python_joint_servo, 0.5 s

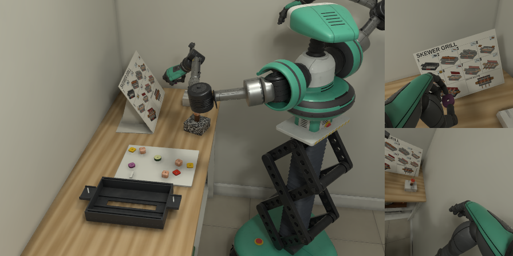R joints 22 117 26 130 114 -78 48, 330 -239 476, 0 0 -100, 100 0 0, 96, tips 15 -12 123, 21 106 124, 4 106 125, -13 107 122, -28 104 102. L joints 77 53 -74 99 42 -78 103, 610 256 229, 29 -24 -92, -65 -76 0, 13, tips 17 -27 106, 17 -67 107, 6 -45 63, -10 -43 56, -22 -42 51. Torso joints 324. Base. Camera -817 1378 1182, 63 -54 -56, -66 -75 -1
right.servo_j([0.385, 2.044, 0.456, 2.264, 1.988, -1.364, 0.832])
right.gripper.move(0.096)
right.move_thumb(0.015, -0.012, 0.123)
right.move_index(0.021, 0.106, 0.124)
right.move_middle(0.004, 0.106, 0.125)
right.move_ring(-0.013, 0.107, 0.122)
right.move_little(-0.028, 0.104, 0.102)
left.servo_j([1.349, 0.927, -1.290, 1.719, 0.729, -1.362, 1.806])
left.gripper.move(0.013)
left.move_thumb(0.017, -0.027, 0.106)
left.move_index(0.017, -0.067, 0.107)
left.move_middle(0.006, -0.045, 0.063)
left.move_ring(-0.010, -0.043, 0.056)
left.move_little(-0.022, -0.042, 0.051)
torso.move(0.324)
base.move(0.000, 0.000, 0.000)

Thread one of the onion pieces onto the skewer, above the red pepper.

right.servo_j([0.385, 2.045, 0.458, 2.261, 1.991, -1.365, 0.830])
left.servo_j([1.450, 0.588, -1.314, 1.457, 0.729, -1.393, 1.740])
left.gripper.move(0.000)
left.move_thumb(0.017, -0.034, 0.104)
left.move_index(0.018, -0.060, 0.105)
left.move_middle(0.006, -0.044, 0.063)
left.move_ring(-0.010, -0.042, 0.056)
left.move_little(-0.021, -0.041, 0.052)
torso.move(0.323)
